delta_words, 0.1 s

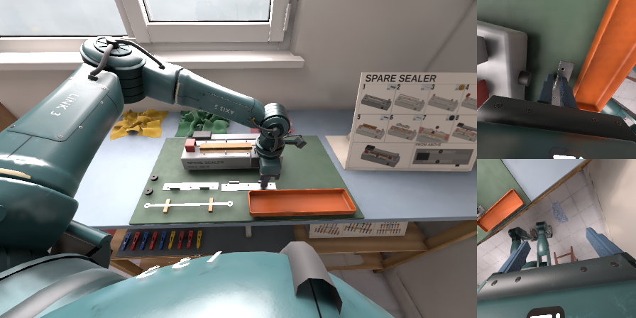R 419 132 106, -1 100 0, 95 1 -31, 110. L 76 411 320, 0 100 1, 3 1 -100, 14. Base. Head 18 45. Camera 437, 0 71 71, 100 0 0

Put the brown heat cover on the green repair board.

R right 0 L up 13 B500500500 E500500
